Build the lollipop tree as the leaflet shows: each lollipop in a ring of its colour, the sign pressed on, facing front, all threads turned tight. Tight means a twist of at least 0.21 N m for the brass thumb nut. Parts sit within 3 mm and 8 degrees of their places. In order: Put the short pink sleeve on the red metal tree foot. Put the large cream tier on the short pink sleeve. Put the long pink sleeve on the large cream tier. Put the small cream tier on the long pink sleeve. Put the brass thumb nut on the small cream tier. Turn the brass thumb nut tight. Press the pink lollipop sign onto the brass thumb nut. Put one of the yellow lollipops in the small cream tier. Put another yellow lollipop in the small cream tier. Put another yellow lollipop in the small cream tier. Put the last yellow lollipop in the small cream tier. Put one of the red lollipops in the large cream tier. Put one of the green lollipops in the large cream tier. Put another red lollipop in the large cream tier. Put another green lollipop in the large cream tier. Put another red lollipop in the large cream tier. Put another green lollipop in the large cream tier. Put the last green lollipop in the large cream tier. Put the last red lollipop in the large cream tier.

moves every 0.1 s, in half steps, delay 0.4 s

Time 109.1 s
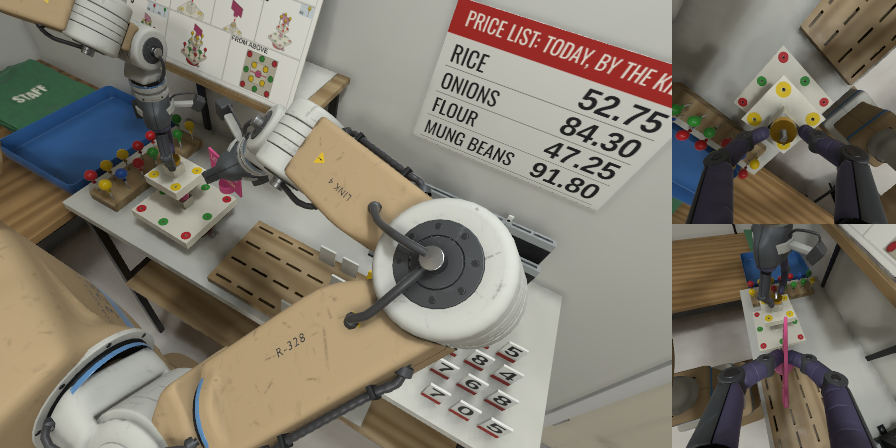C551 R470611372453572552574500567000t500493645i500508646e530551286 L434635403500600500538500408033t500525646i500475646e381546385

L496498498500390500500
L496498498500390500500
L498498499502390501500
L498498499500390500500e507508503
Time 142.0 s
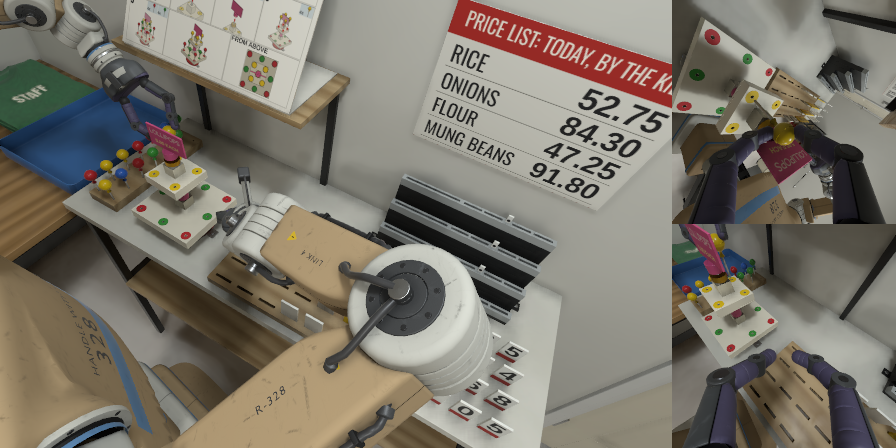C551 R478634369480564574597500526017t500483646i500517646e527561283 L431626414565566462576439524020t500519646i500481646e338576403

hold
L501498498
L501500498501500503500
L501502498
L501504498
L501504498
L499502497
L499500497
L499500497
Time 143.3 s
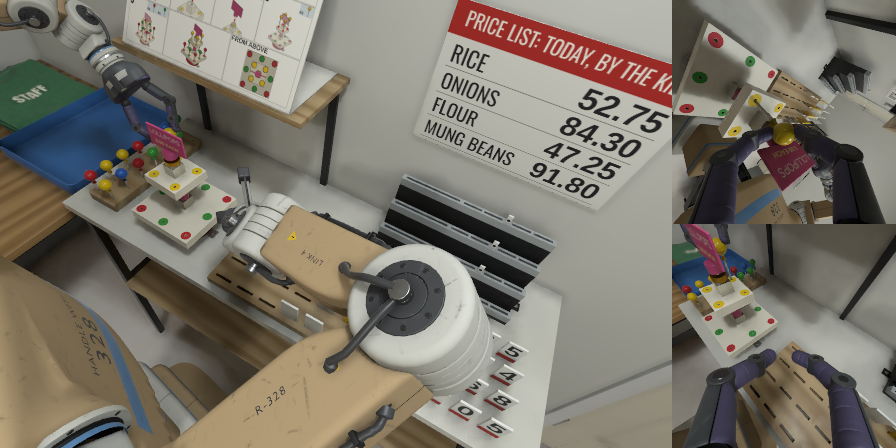C551 R478634369480564574597500526017t500483646i500517646e527561283 L431628414564567463576440524020t500519646i500481646e339576403

L500508496
L500508496
L499506497
hold
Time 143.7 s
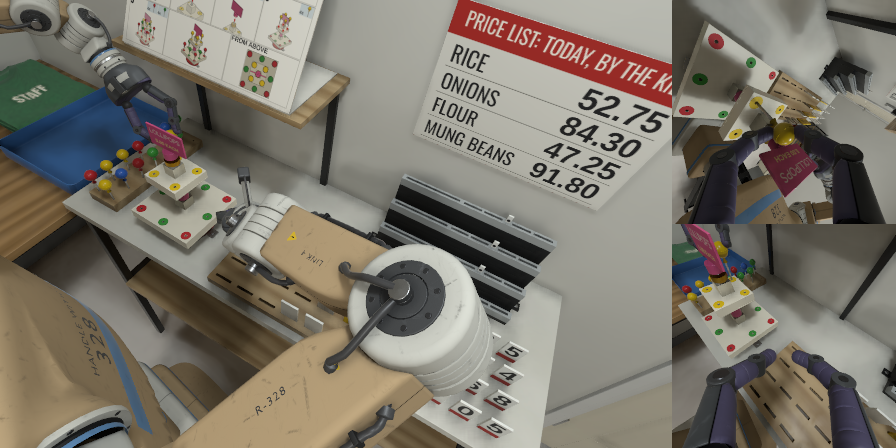C551 R478634369480564574597500526017t500483646i500517646e527561283 L431630415564567463576440524020t500519646i500481646e339577403

hold
hold
Lt500496499i500506498
L499494497t500499500i500501500
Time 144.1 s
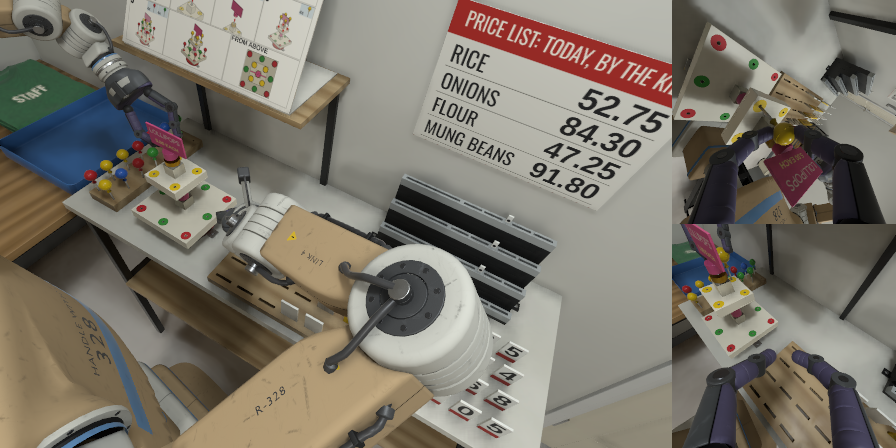C551 R478634369480564574597500526017t500483646i500517646e527561283 L431632414564567463576440524020t500519646i500481646e339578403

Lt500502500i500498500
L494492499t500504500i500496500
L482486505502500501500t500506500i500494500
L465482513504498500500t500505500i500495500
L442496520512498503500i500497500
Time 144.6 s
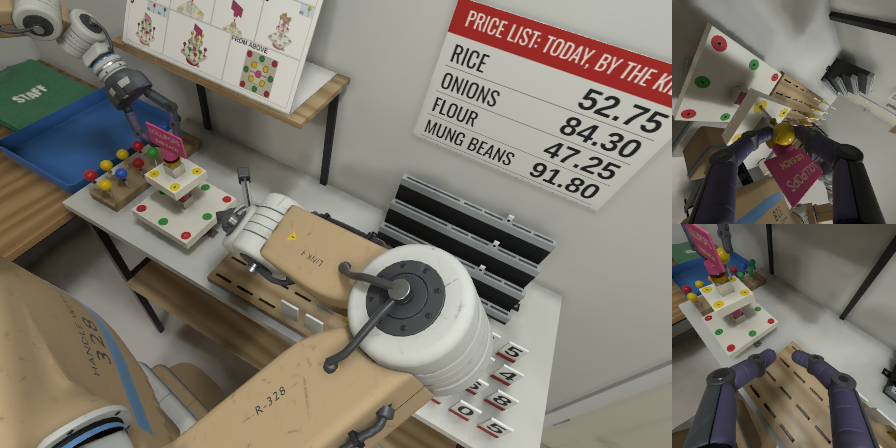C551 R478634369480564574597500526017t500483646i500517646e527561282 L430632415564567463576440524022t500519646i500480647e339578403

L421520523518498508500
L409540520525500512500e459520483
L407552516528500515500e453534483
L406558513530500516500e451534477
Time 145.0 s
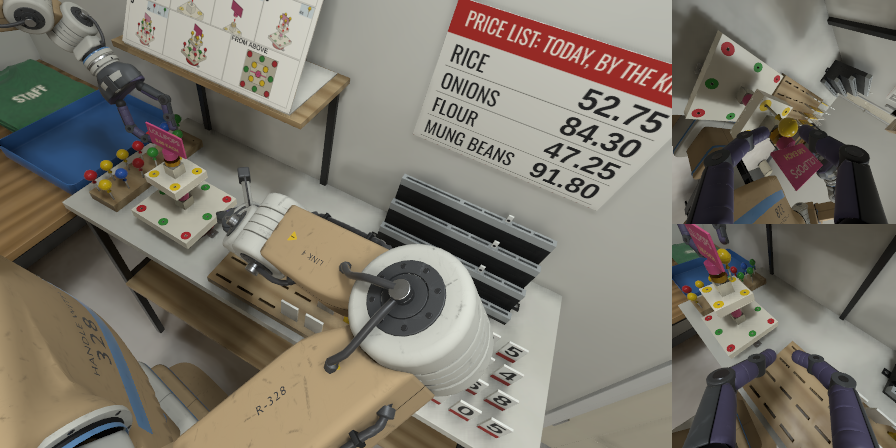C551 R478634369480564574597500526017t500483646i500517646e527561283 L426630417565567465576439523034t500525646i500475647e336577402

L406560512530502516500e450538475
L409560511530502516500e454542472
L406562512532500517500
L414562511530500516500
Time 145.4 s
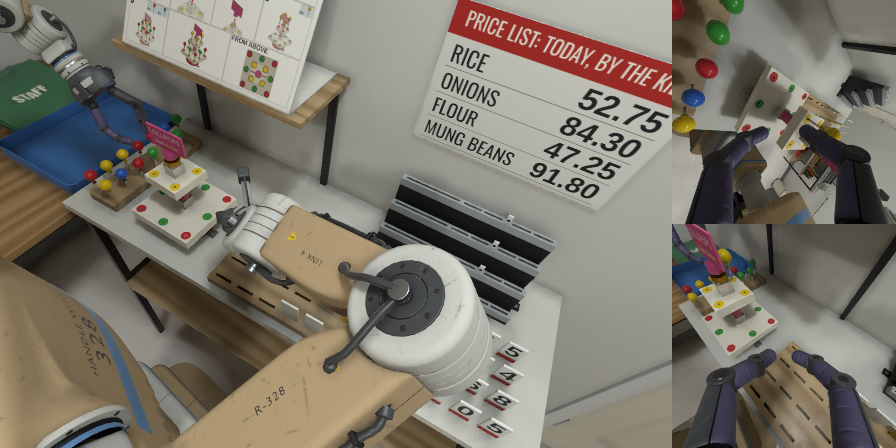C551 R478634369480564574597500526017t500483646i500517646e527561282 L407639422559578478581442513035t500526646i500474647e326581398

L425562505526500516500
L449556501520500514500
L474546499515500509500
L492530498510500507500
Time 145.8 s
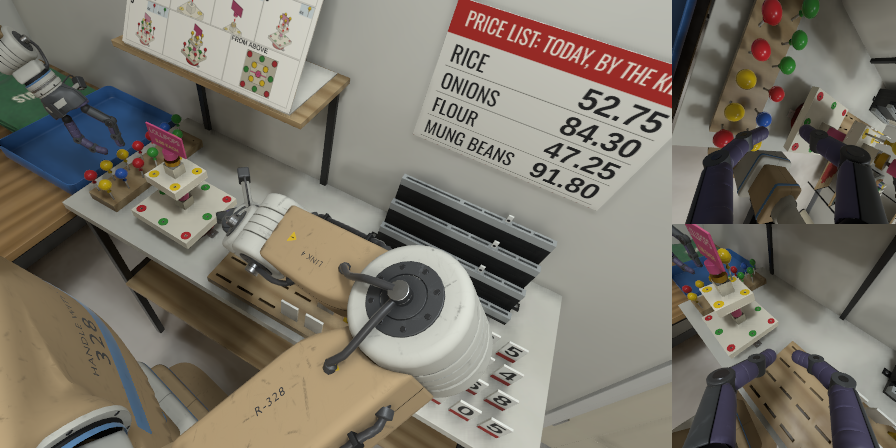C551 R478634369480564574597500526017t500483646i500517646e527561282 L388652426551586495586449501035t500526646i500474647e315591392

L501516498
L503506499
hold
hold
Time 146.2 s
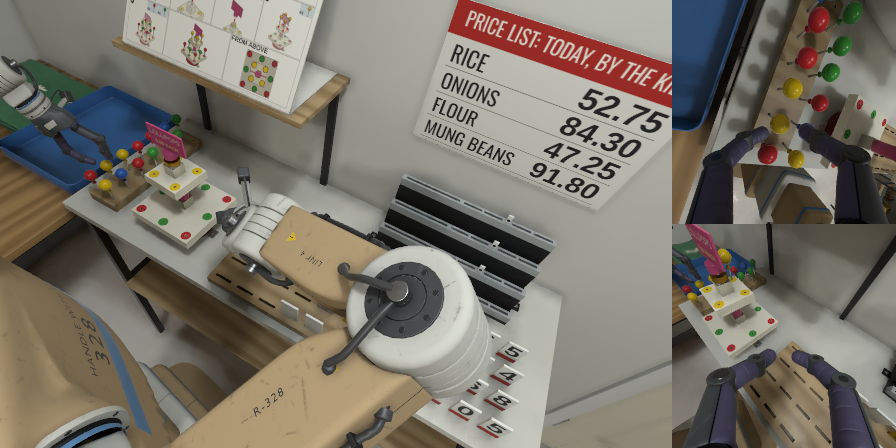C551 R478634369480564574597500526017t500483646i500517646e527561282 L378664427544589507590456495035t500526646i500474647e309598386

hold
L505508498t500495500i500505500
L509518500
L508514502t500495500i500505500
Lt500495500i500505500
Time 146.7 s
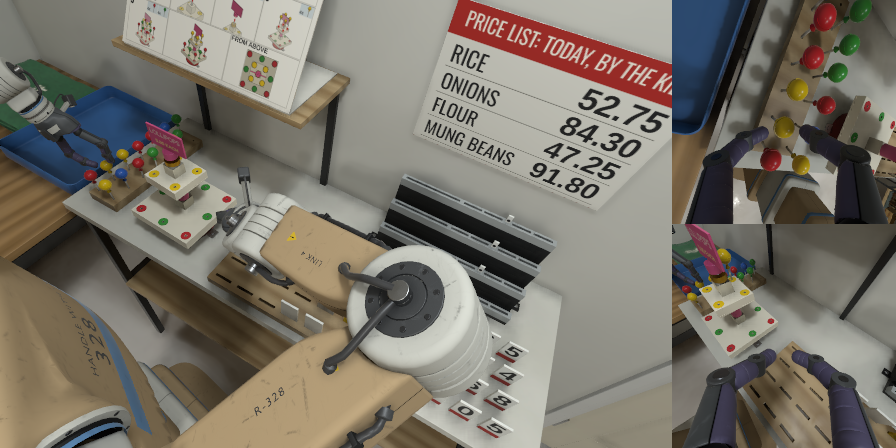C551 R478634369480564574597500526017t500483646i500517646e527561282 L378666427543590508590457494035t500526646i500474647e309599386

Lt500495500i500505500
Lt500498500i500505500
Lt500498499i500504498
Lt500494497i500509496
